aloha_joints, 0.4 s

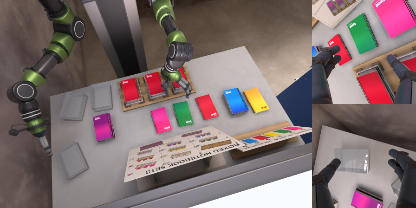R joints 32 -12 112 34 -55 111, 468 -421 160, 30 -29 -91, -91 -37 -19, 102, tips 0 -60 146, 12 59 147, -12 59 146. L joints -2 -20 116 22 -97 52, 390 189 113, 42 14 -90, -54 -76 -37, 98, tips 0 58 146, 12 -57 147, -12 -57 147. Torso joints 760. Base. Camera 755 26 881, -40 6 -91, 27 96 -6
[-0.038, -0.341, 2.033, 0.389, -1.696, 0.901, 0.77, 0.000, 0.058, 0.146, 0.012, -0.057, 0.147, -0.012, -0.057, 0.147, 0.566, -0.213, 1.960, 0.585, -0.964, 1.935, 0.81, 0.000, -0.060, 0.146, 0.012, 0.059, 0.147, -0.012, 0.059, 0.146, 0.760, 0.000, 0.000, 0.000]

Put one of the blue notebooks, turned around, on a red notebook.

[0.179, -0.256, 1.937, 0.026, -1.790, -0.051, 0.77, 0.000, 0.058, 0.146, 0.012, -0.057, 0.147, -0.012, -0.057, 0.147, 0.565, -0.213, 1.960, 0.585, -0.964, 1.936, 0.81, 0.000, -0.060, 0.145, 0.012, 0.059, 0.147, -0.012, 0.060, 0.146, 0.760, 0.000, 0.000, 0.000]
